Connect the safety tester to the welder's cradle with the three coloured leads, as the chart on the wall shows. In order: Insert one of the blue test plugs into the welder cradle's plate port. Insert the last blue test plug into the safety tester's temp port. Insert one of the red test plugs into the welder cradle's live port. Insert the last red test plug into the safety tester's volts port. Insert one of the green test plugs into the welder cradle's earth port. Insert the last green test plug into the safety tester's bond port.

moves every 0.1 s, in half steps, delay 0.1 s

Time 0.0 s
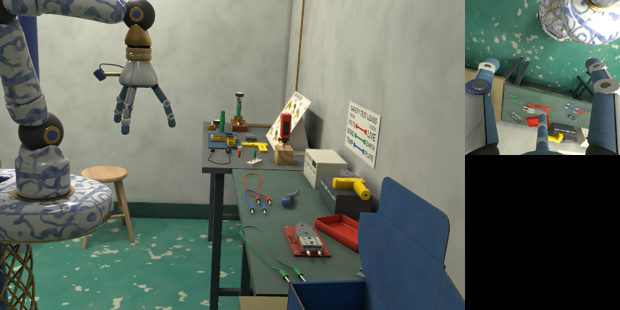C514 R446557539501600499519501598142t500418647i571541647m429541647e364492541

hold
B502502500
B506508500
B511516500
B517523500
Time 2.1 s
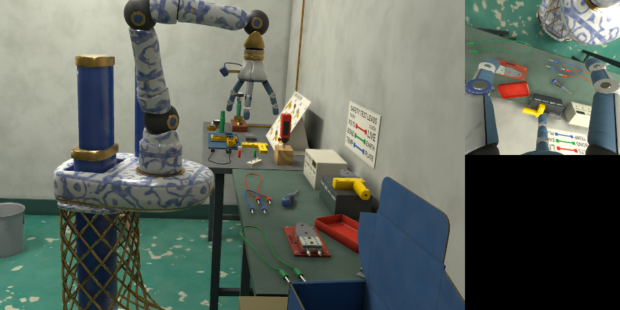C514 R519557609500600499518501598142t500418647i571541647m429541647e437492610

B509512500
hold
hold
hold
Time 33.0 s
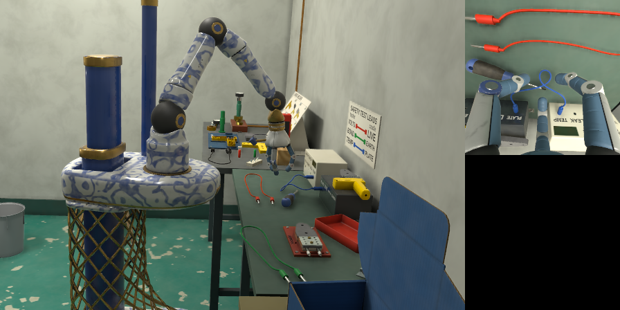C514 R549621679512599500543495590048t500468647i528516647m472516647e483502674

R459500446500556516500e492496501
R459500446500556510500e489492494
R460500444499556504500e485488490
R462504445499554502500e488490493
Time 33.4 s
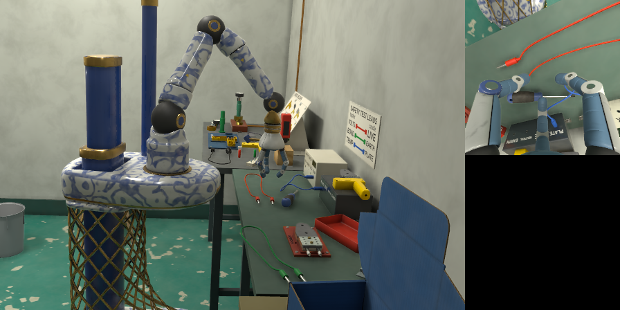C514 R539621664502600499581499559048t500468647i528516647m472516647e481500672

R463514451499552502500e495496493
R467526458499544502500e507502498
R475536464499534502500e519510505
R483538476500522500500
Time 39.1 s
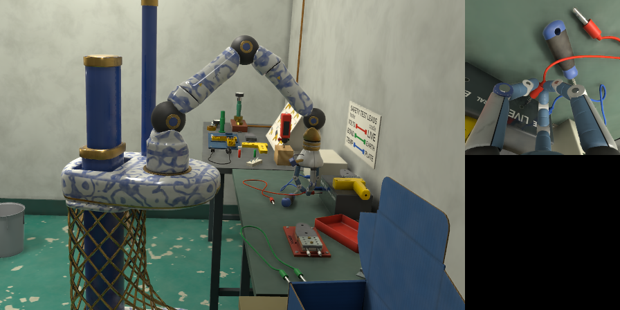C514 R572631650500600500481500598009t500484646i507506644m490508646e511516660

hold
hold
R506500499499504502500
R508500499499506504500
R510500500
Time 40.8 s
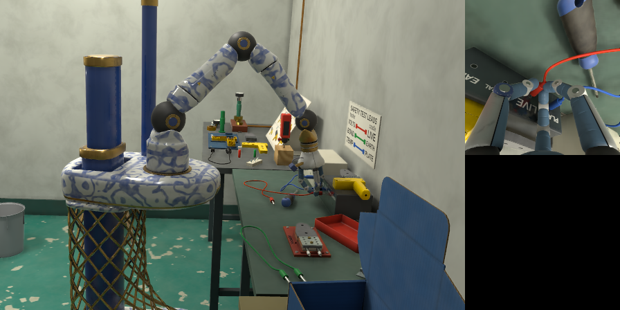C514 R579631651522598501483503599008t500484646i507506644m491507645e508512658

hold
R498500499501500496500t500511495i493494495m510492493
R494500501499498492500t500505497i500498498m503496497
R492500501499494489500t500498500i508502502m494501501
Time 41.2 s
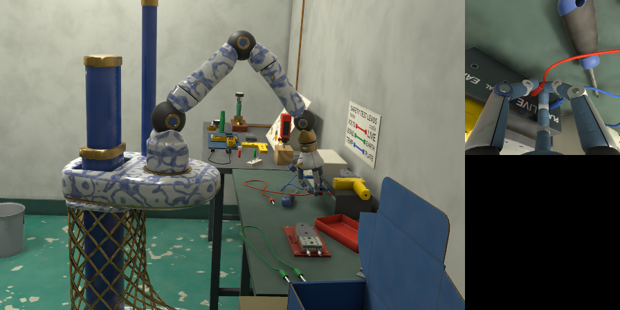C514 R579631650525597501483503598009t500484646i507506644m491507645e507511657

R486502501500492484500t500496500i511504503m492502501
R484504500501492483500i511504503m492503501
R487506500499494486500t500499500i502500502m501499501
R494504501499496492500
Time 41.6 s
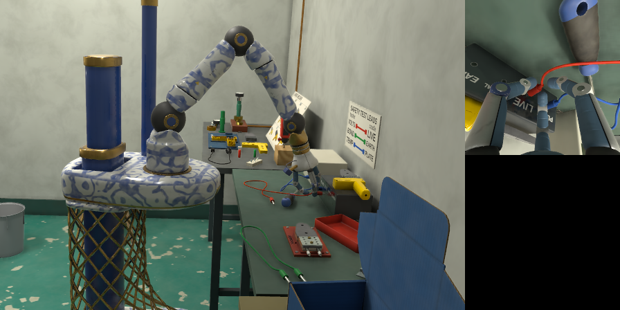C514 R577632651535594503478505598022t500480646i517510646m484509646e506509653

R497502500i496498500
Ri495497500m505497500
R501500496i495497500m505497500
R501500496i495497500m505497499
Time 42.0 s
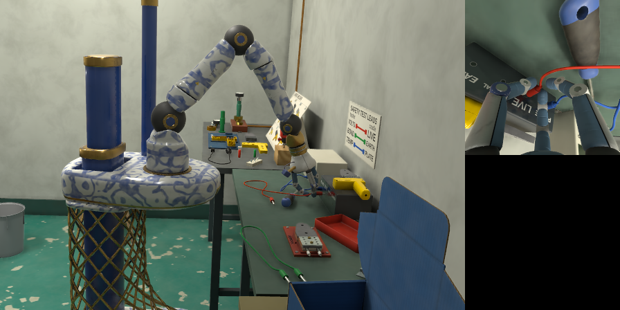C514 R576632651537593503477506597015t500480647i511507647m489507648e506508650

Ri495497500m500499499
R498500499i495497500m500499499
Ri495497500
Rt500509496i489494492m514491492
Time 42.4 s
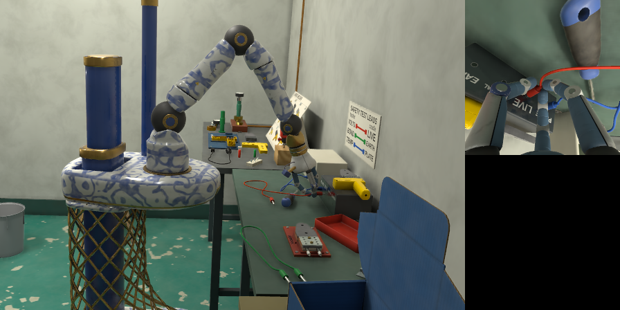C514 R576632650537593503477506597011t500480647i507504648m488507647e506508650

R501500498498500499500t500519490i478487481m525485482
Rt500524486i471483472m533481473
Rt500522487i473484474
Ri473485475
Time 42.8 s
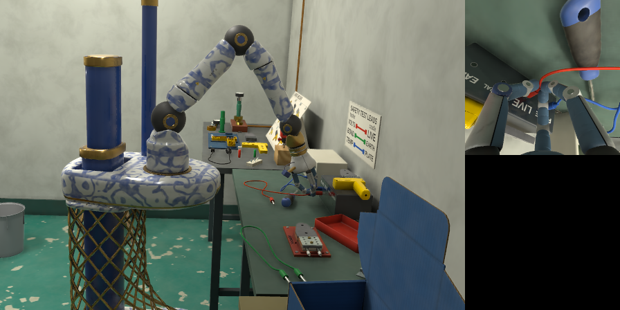C514 R576633650537593503477507597000t500487644i504502645m495505645e506508650

Rt500520488m527483476
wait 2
R508498499
R516498500501498498500
R524498499
R531498500
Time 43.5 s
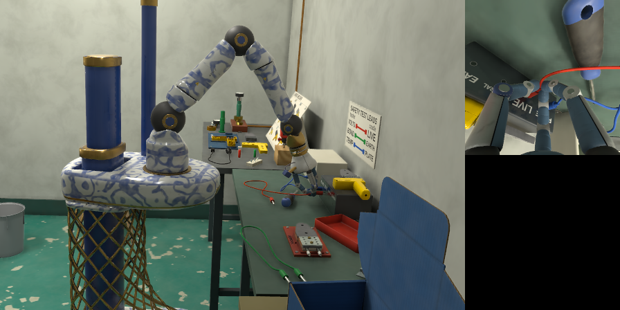C514 R578633650537593503476506597000t500488644i505502645m496505644e507509649

R533496501
R528496500
R526496500
R526496500
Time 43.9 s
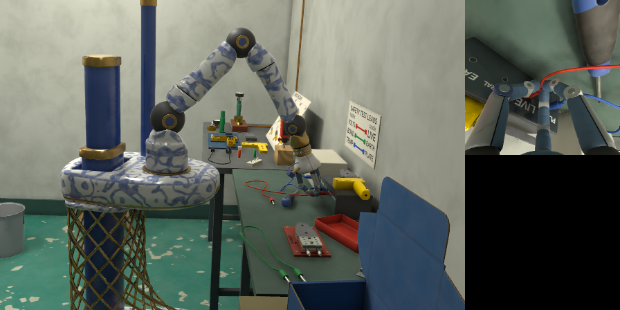C514 R580633650536593503477506597000t500489643i507502645m498505644e508510650

Rt500518489
R524494502498500496500
hold
hold
R516498500m523483478
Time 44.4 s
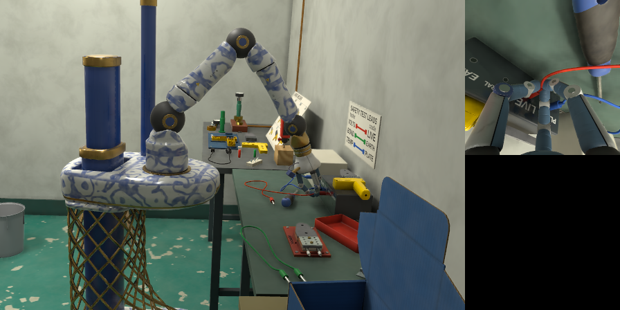C514 R580633651537593503477506597000t500489643i507502645m499505643e508510651

R507498501t500512494i478490483m515488486
R503498500t500501500i495500495m498497497
R497498500t500493504i509508501m486504503
R493492499t500491504i511509502m484505504
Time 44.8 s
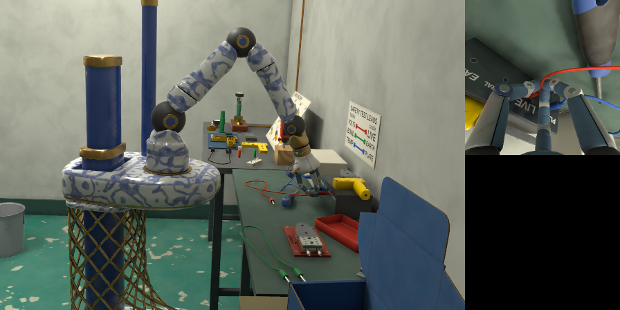C514 R579633650538593503477507597001t500488643i507502645m498505643e507509650

R486486499t500493503i509508502
R474476497t500492501i508506501m484505503
R461466497t500490500i510506500m487506501
R453460497503504503500t500489500i510505500m490506500
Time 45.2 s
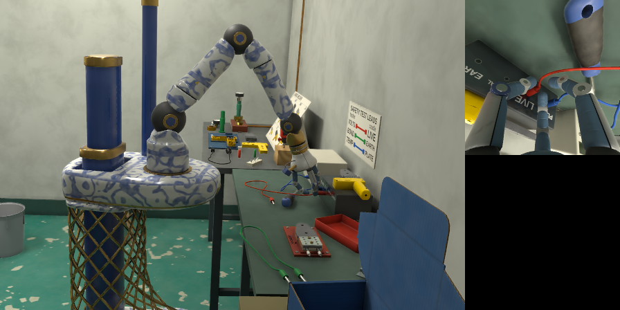C514 R576630650538592503477507597026t500479647i518511647m482510647e504506650

R452462499503510505500m495504499
R459470500505518509500i504502500e458480533
R465480502509528515500e471490538
R472490503509538520500e485500540
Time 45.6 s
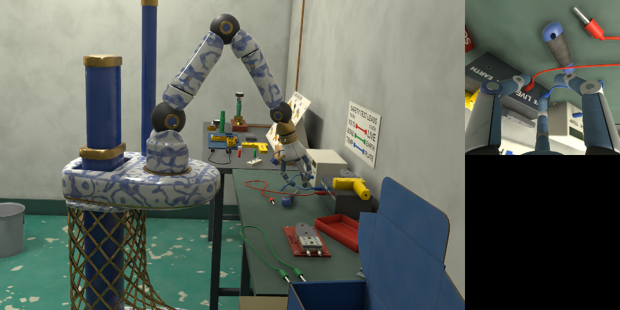C514 R565621650534594503487502599048t500468647i527516647m472516646e492499654

R475498502511548525500e497510542
R476500504510552526500
R476500504507554524500
R475500505505556522500
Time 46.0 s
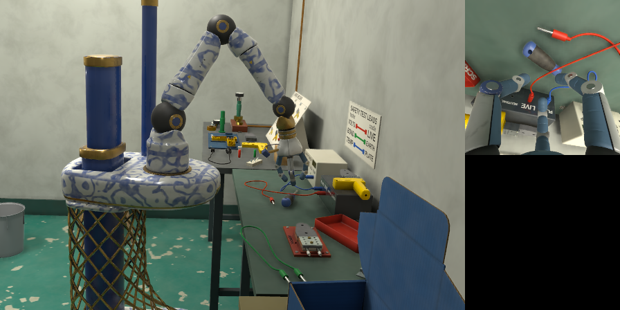C514 R559621650520598501519495598048t500468647i528516647m472516646e491501660

R475500505503556521500
R475500505502556517500
R473500504501556514500
R472500503501554508500e491506524
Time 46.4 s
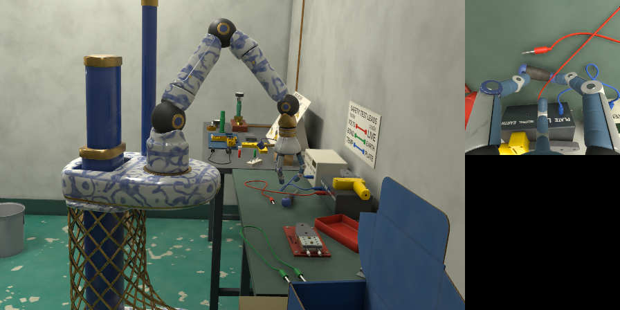C514 R552621652504600499563499577048t500468647i528516647m472516646e491504668

R472502503500554503500e485502524
R473510504499552502500
R477520502499548502500
R482530500500540500500
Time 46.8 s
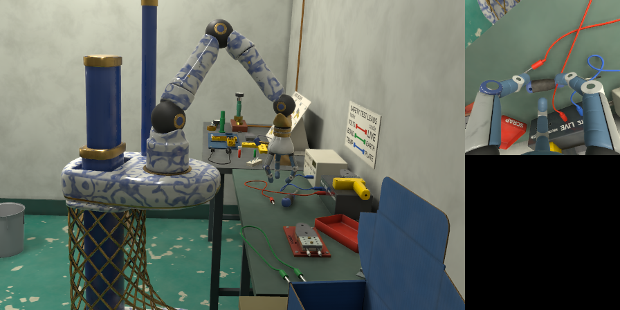C514 R546622652501600498589500546048t500468647i528516647m472516646e489505673

R484538500500530500500
R492538501500518500500
R496534502500510500500
R497522500
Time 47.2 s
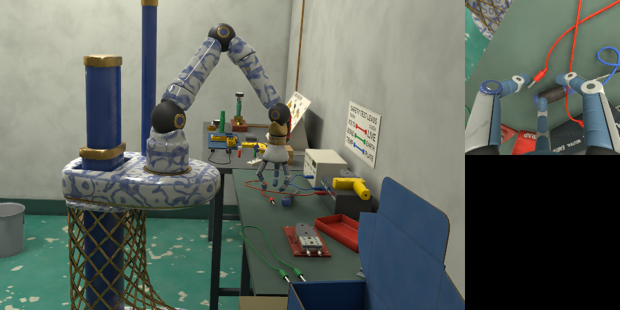C514 R543630653500600498596500528048t500468647i528516647m472516646e492507675

R497512500
R500506500
hold
hold
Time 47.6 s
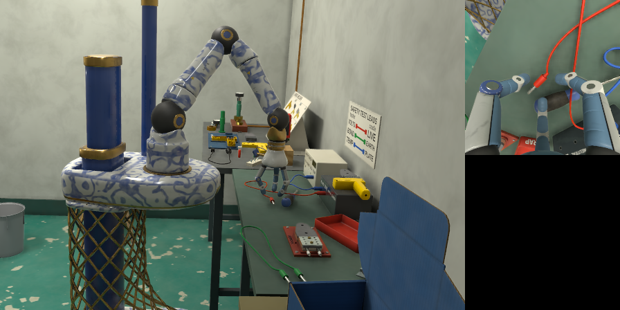C514 R543633653500600498597500526048t500468647i528516647m472516646e494509675

hold
R500502500t500506499i496498500m504498500
R500508503502500501500
R502518504t500506500i496498500m504498500
R503522505503500500500t500505500i496498500m504497500
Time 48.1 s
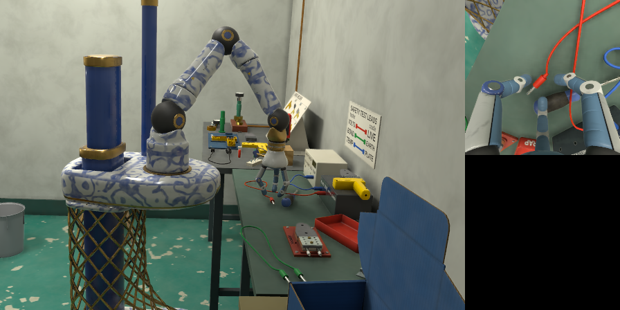C514 R543635653500600499597500526040t500473646i525514647m475515646e496510676

R502522504t500505500i496497500m504497500
R500518500t500505500i496497500m504498500e512512505
R500512500t500505500i496497500m504498500
R500508500t500505500i495498500m504498500
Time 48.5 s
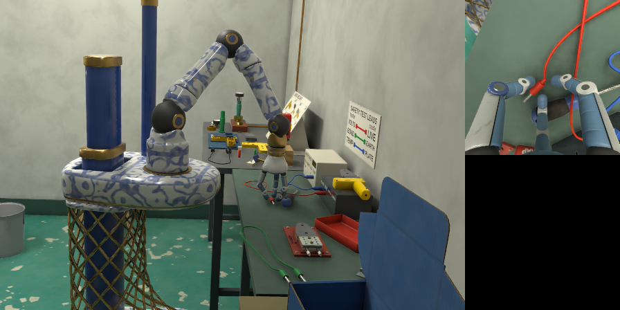C514 R543639654500600500597500526030t500478647i521512647m479512646e498512676

Rt500505500i495498500m504498500
R500500500t500505500i495498500m504498500
Rt500505500i496497500m504498500
Rt500500499i499500500m504498500
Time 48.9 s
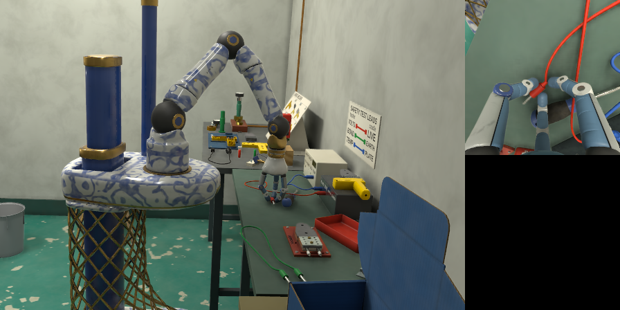C514 R544640654500600500597500526020t500484647i516510647m484510646e499513676

Rt500502499i497498499m502498499
Rt500506497i493496496m506496497
Rt500510496i489493494m509494495
Ri489493494m510494495
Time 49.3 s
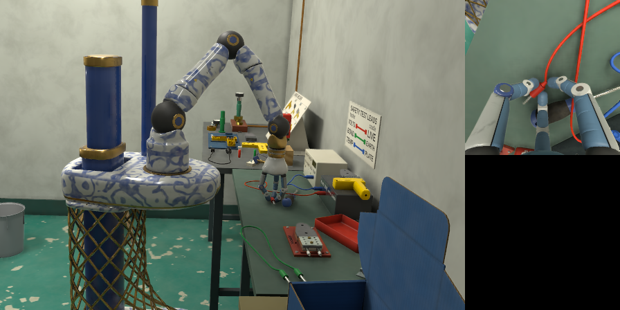C514 R544640654500600500597500526017t500485647i515509647m485509647e499513676

Rm510494495
Rt500509496i490493495
R500498500t500510495i488492494m511493494
R500488500t500512494i487491492m512492492
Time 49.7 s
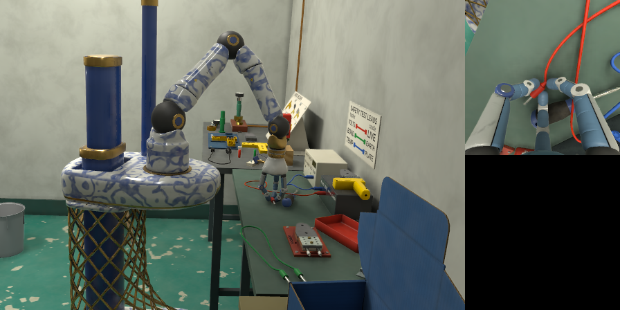C514 R544640654500600500597500526014t500486646i513508646m487509646e499513676

R500474500i487491492m513491492
R499452502500496500500
R502430504500490500500m511491493
R504408514502482501500e441460490
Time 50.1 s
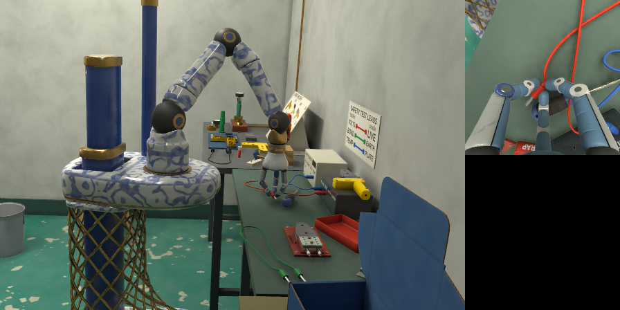C514 R543632654500600500596500528012t500486646i511507645m489509645e492507674

R507394526502472501500e433458487
R511400553500462500500
R518416579499454502500
R524446603499450502500
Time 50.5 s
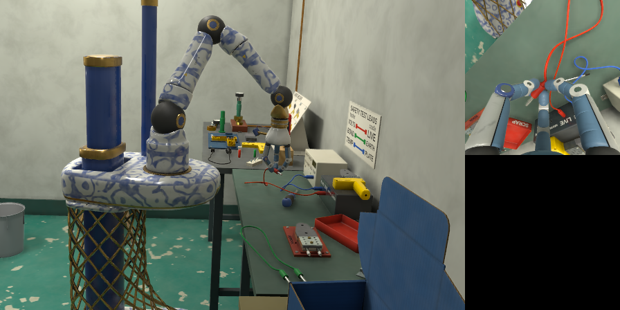C514 R545610663500600501587500550012t500486646i510507645m489509645e479499672

R528474617500448500500
R529490622502446501500e511526543
R526498622502448501500e517534548
R525502624503448500500e520536545
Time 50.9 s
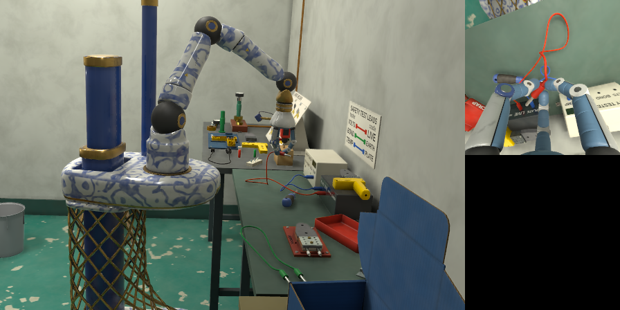C514 R551604688499600499560501580011t500486646i510507645m489509645e481505680

R525502624503448500500e523540542
R522508624503448500500e527546540
R519520622503446500500e531554541
R522544609503448500500e538564542
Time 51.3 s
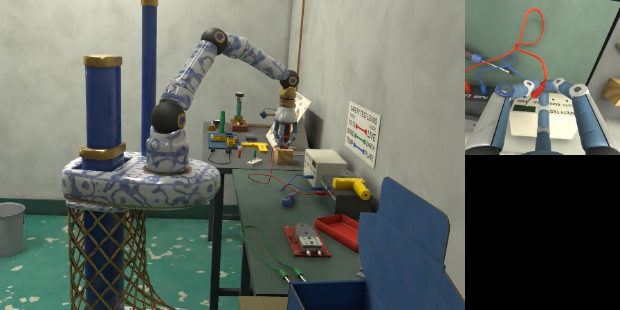C514 R556605716499600499524501597011t500486646i510507645m489509645e487516690

R527568593504450498500e545574540
R531580567506456499500e546574530
R533580542503462500500
R532568524503472500500
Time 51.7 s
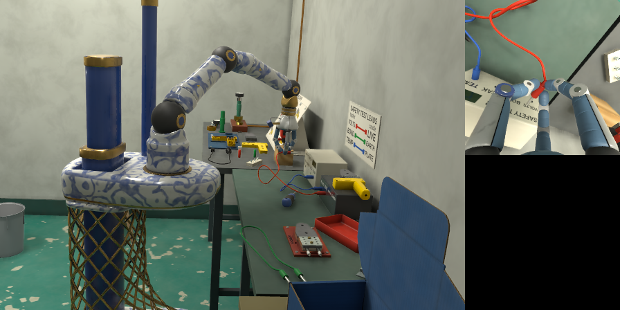C514 R562620734499600499488501599011t500486646i510507645m489509645e497533698

R528554513504482498500
R521536507
R514522501501498498500
hold
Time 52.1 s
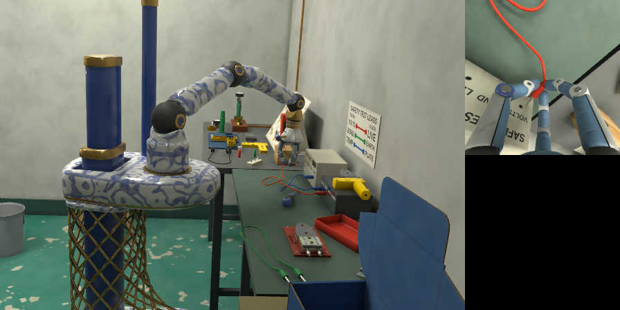C514 R568630737499600500476500597011t500486646i510507645m489509645e503541698

hold
hold
hold
R500500500
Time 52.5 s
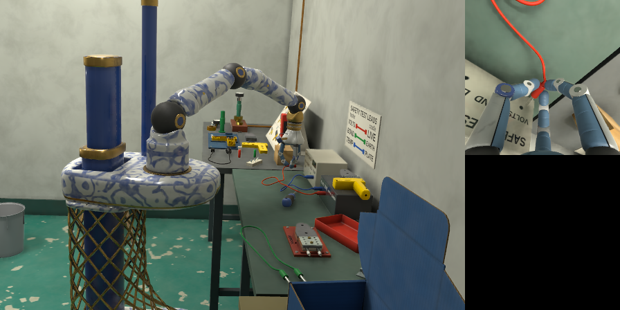C514 R568631737499600500476500597011t500486646i510507645m489509645e503541698

R503498503500510500500
R507498504502520501500
R510500500502514501500
R511500499
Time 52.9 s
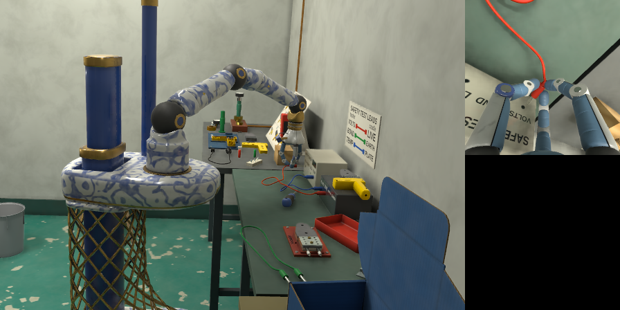C514 R570631737499600500485499599011t500486646i510507645m489509645e504542698

R511498499
R510500500500500497500
R510500500500500487500
R507500501502500478500
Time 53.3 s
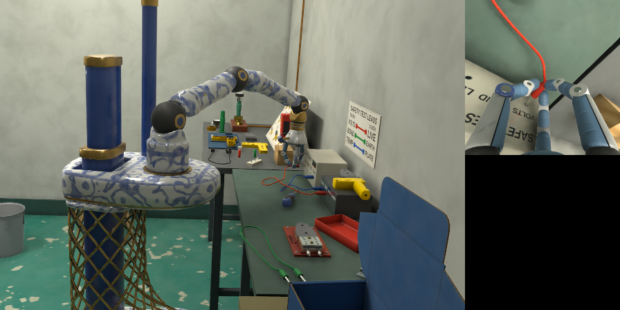C514 R572631737503600500485500599011t500486646i510507645m489509645e504542698

R507498501502500476500
R507498501502500473500
R509500502501500477500
R510498500501500483500
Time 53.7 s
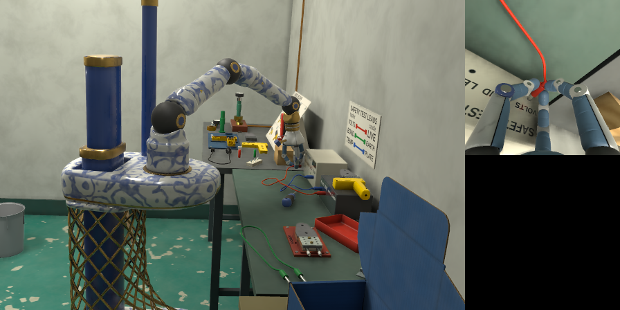C514 R574631738521598502485501599010t500486646i509507644m490508645e496536701

R512500502500500487500
R507498501
R498500499501500506500
hold
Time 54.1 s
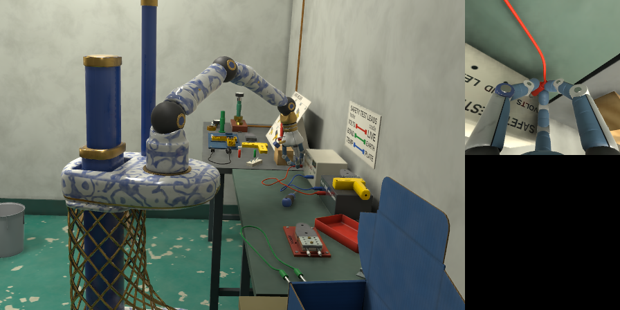C514 R575631738524597502486501599009t500486646i508507644m490508644e495535701

hold
hold
hold
hold
R497498500498498499500t500512495i492494496m508493495
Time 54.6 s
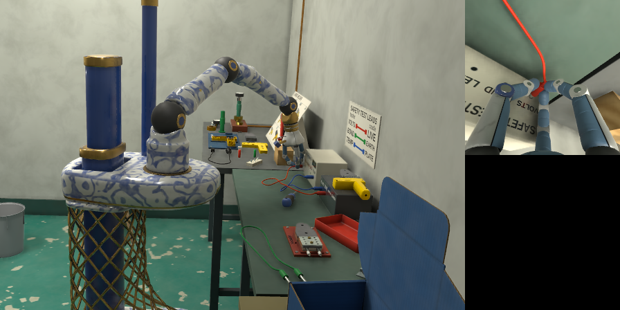C514 R575631738523597502486501599009t500486646i508507644m491508644e496536701

R494498501497496495500t500505497i498497499m502496498
R490500502497494487500t500498499i506501502m495500501
R486504501497492485500t500495500i509503503m493502502
R486506501497492485500t500496500i510503503m493502502
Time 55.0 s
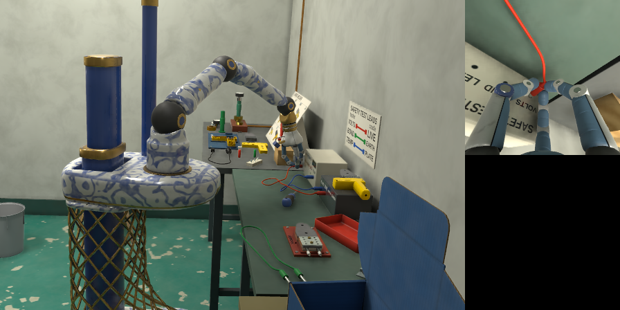C514 R574631738527596502483503598012t500484647i509507644m488508645e493534702

R489506501497492485500t500499500i505501502m500500501
R494504501498494490500m503498501
Rm504498500
R500500497m505497500
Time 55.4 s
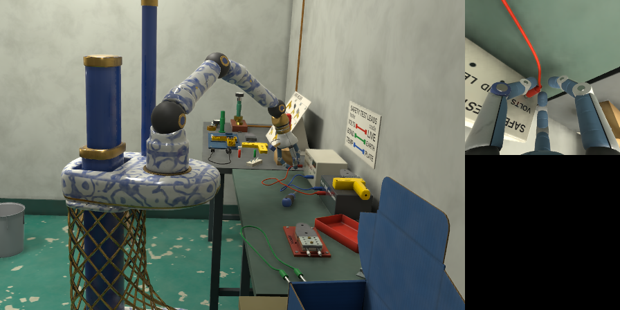C514 R572632738536593502478507597021t500481647i517509647m485509647e487532704

R499500494m505497500
Rm505497500
Rt500505498i493496497m507496496
Rt500515493i481489489m518489487
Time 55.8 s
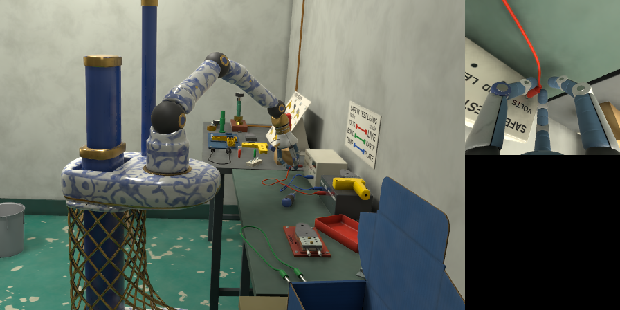C514 R572632738537593502477507597018t500481646i517509647m489507648e487532704

Rt500523487i472484479m528483476
Rt500523486i475486480m530482474
R506500499501500498500i480488484
R513498500t500518490i483490488m522484481
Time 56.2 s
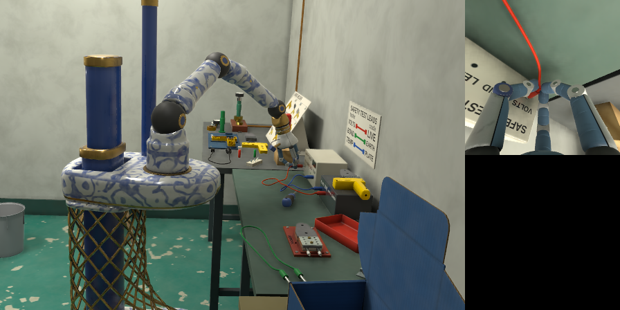C514 R572632738537593502477507597000t500488644i505502641m496505643e488532704

R516498500t500519489i481490486m522485480
R521498499t500520487i479489484m523484478
R524498499500500497500
R524498499
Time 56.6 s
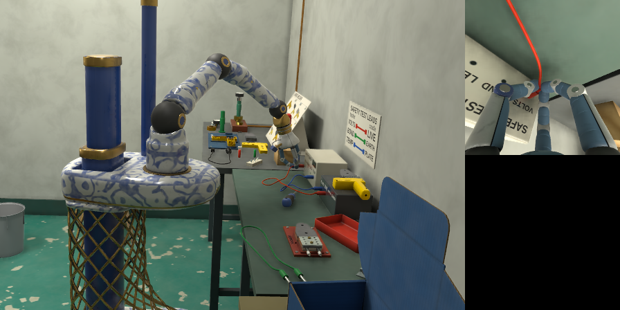C514 R575632738537593502477507597000t500488644i506502641m497505643e490534704

R521496499t500520488
R526496500m523483479
R526496500
hold
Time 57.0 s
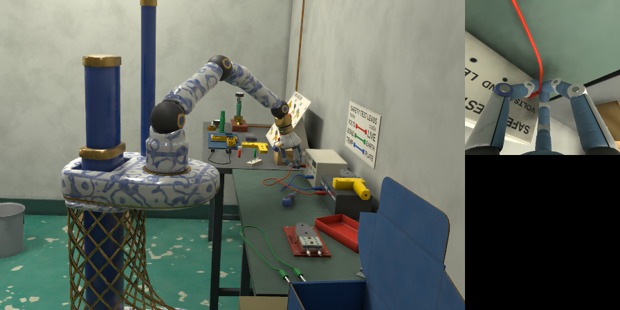C514 R575633738537593502478507597001t500488644i507502641m498505643e490535704

hold
R514498501t500518490i480491487m519485482
R504498501t500508496i491497496m507492493
R500498500t500497501i505505503m491502501
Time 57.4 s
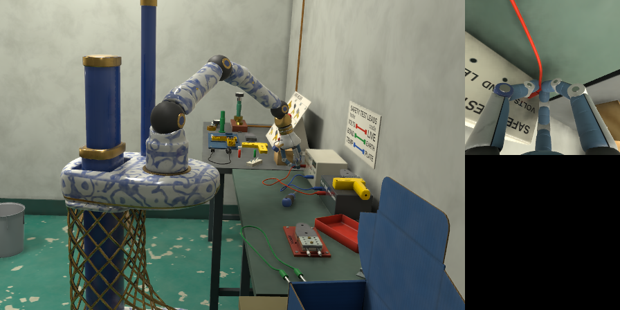C514 R575633738538593502478507597001t500488644i507502641m497505643e490534704

R496498499t500493502i510508505m485505503
R491494498t500492502i511508505
R486486499t500493502i507505503m487503504
R474474497t500492501i508504501m487505502
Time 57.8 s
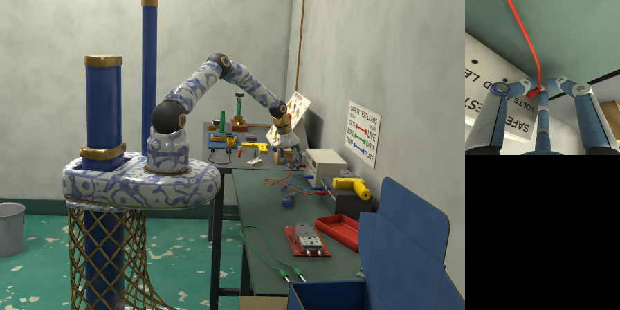C514 R573631738538592502478507597023t500480646i517510646m484509646e488532704

R463466495t500489500i510506500m488506500
R455460486500502503500t500490500i509505500m491506500
R453462475501504506500t500494500i506504500e464454484
R464470455502506510500e479456475
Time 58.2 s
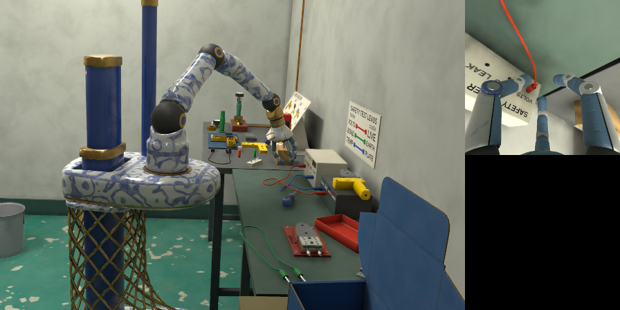C514 R565624736537593502478506597045t500469647i526515646m473515647e482525702

R475480436503510515500
R486488410502516520500
R492494393502520523500
R496498385504520524500
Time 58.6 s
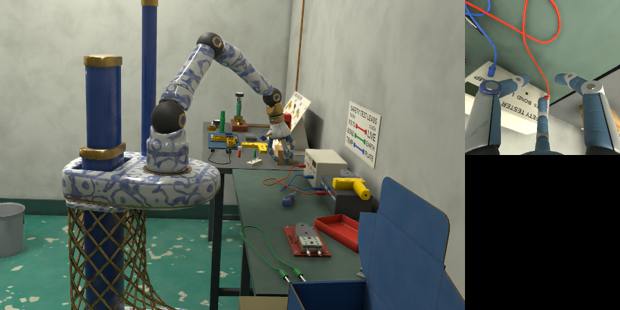C514 R560620716524597502489501599048t500468647i527516646m472516647e483513690

R494500381504520524500e533476447
R495498380502522523500
R495498380501522521500
R495498380499522517500
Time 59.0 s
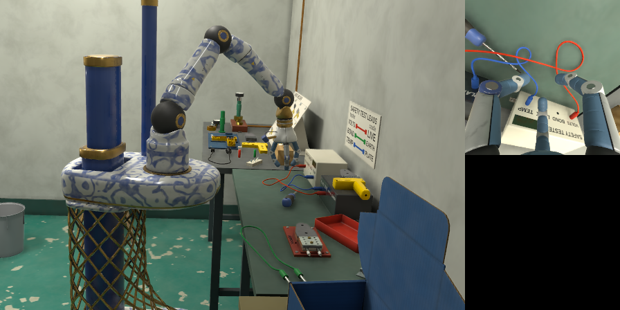C514 R558621689508600502506498600048t500468647i527516646m472516647e490508678

R494498381499522514500
R494500381498522509500e518492463
R495500380499522504500e512490463
R494500381499522502500e513490459
